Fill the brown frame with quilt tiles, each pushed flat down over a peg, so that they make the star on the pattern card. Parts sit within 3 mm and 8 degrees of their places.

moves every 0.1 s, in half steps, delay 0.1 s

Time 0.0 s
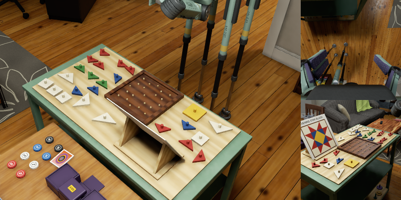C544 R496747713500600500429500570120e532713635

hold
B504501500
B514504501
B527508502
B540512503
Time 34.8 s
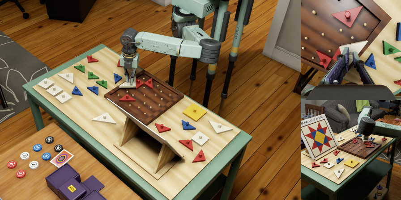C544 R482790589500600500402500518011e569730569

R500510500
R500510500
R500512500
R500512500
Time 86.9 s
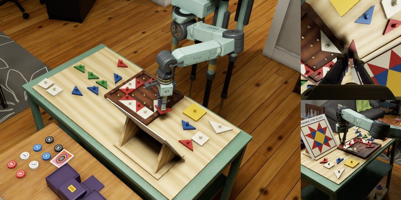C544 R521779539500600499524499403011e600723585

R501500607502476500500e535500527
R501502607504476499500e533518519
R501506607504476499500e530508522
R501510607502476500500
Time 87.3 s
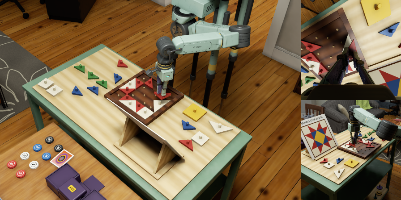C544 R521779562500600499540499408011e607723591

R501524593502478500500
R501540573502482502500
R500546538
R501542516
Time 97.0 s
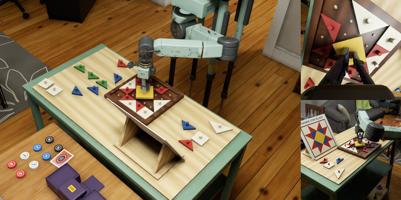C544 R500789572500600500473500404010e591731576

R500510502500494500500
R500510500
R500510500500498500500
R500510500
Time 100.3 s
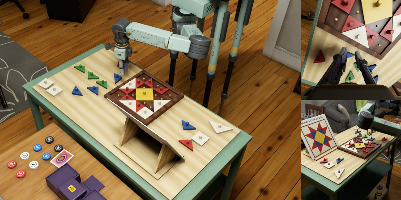C544 R468783603500600500475500403024e550724569

R473518524
R489510510
R498502502
hold
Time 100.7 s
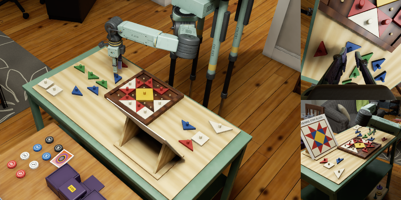C544 R463786608500600500475500403024e545724569

hold
R500518498
R502536500
R502544500
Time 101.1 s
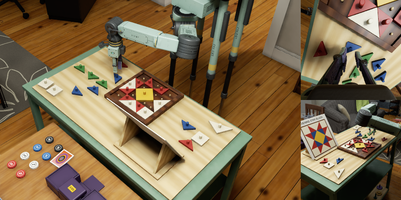C544 R464788607500600500475500403024e545726568

R500542500
R500534500
R500522500
R500510500
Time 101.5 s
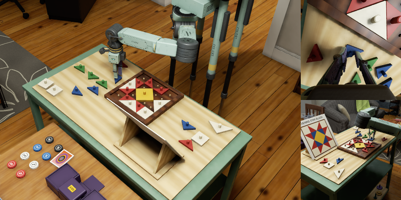C544 R464797607500600500475500403024e544729567

hold
hold
hold
R502500500500500500483
hold
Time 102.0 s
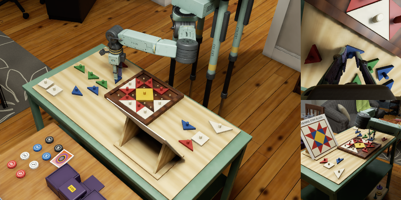C544 R464797607500600500475500403024e544729567

hold
hold
hold
hold
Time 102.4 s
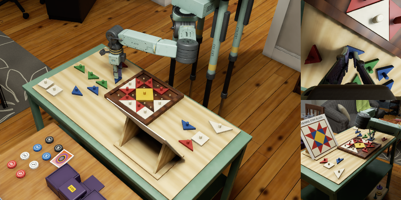C544 R464797607500600500475500403011e545729567

hold
hold
R500482500
R500454500
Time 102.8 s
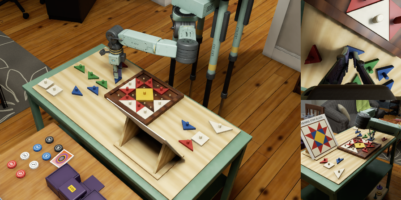C544 R464796607500600500475500403011e545728567

R511430492500502500500
R531420477
R557432461502504500500
R577460447502506498500
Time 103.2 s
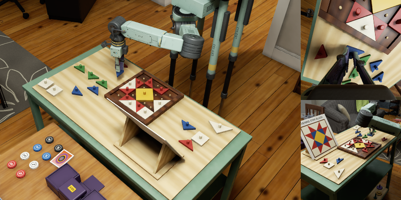C544 R470781603499600500473500404011e554723569

R586482440500506498500
R590494439500506498500
R592500439500506498500
R592500439500506498500
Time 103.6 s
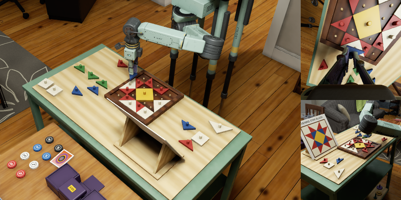C544 R489778590499600500469500405011e577727572

R593502437500508498500
R590504439500508498500
R582518444500506498500e584518541
R569536453500504500500e570506544
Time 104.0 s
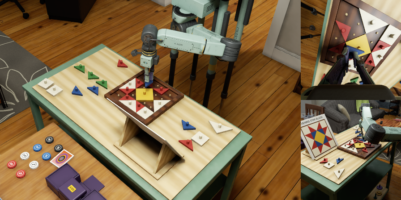C544 R508780577500600500464500407011e597733579

R549546466
R522544484
R504532497498502498500
R500514500
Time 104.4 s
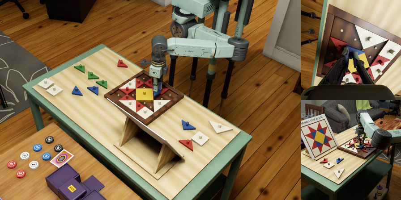C544 R514789573500600500463500407011e604736583

R500502500500500500500
R500500500
hold
hold
R500502500
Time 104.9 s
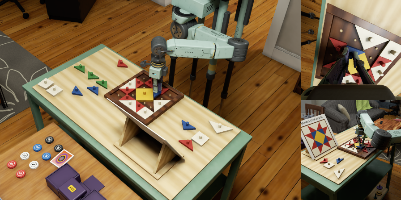C544 R514789573500600500463500407011e604736583

R500508500500502500500
R498512500
R498510500500502500500
R500510502
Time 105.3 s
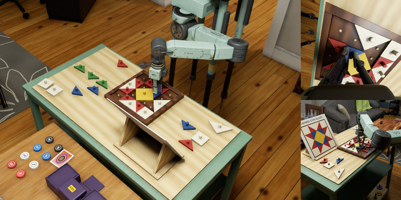C544 R514791573500600500462500408011e604737583

R500512502
R500512500
R500514500
R500512500
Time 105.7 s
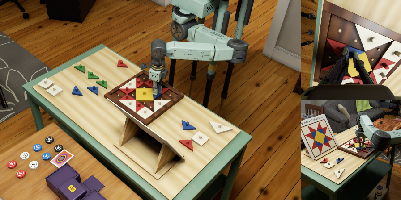C544 R514793573500600500461500408010e604739583

R500508500
R500506500
hold
hold
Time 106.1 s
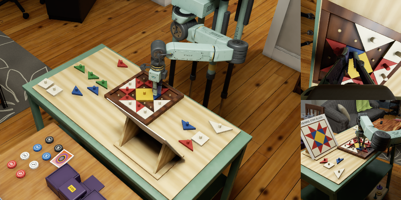C544 R514794573500600500461500408010e604739582

R500500500500500500500
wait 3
R500500500500500500514
hold
hold
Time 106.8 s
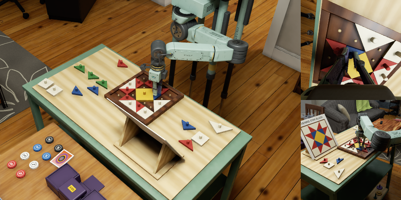C544 R514794573500600500461500408018e604739583

hold
R500494498
R502468498
R508448489
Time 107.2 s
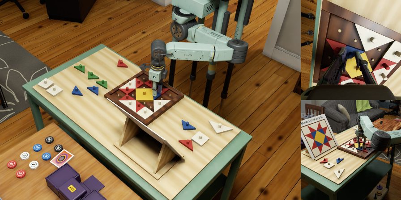C544 R514791573500600500461500408024e604738583

R530448461
R550460433
R560478420502502500500
R564492415
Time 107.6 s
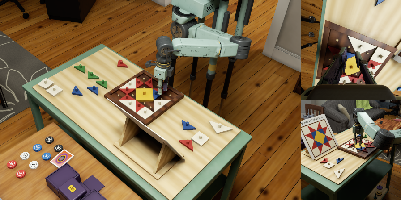C544 R523782561500600500461500408025e609736587

R563500413500502500500e522482525
R565500413498502498500e516474522
R565498413498502498500
R562502415
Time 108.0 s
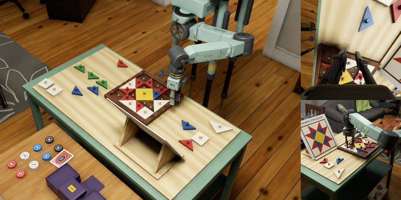C544 R537782542500600501459501409025e612734591

R562508417498502500500
R553512427
R538518447498502498500
R521520468
